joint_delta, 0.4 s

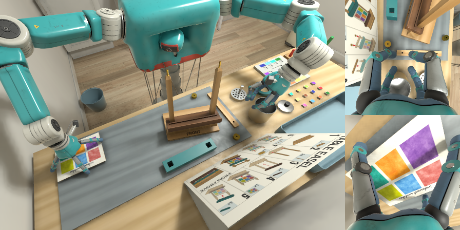R joints 96 91 -122 91 110 -57 -9, 420 -551 23, 0 0 -100, 96 29 0, 126, tips 0 -85 117, 97 0 107, 0 85 117, -99 0 106. L joints 85 53 -67 82 -64 74 -83, 532 138 163, -4 -51 -86, -60 -68 43, 39, tips 0 26 123, 26 0 123, 0 -26 123, -26 0 123. Torso joints 371. Base. Camera 772 -273 646, -52 19 -83, 37 93 -2

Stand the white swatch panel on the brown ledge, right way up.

R495497500500499506502500t500500500i501500499m500496502r500500500 L500500500500500500500499t500500500i500500500m500500500r500500500 B500500500
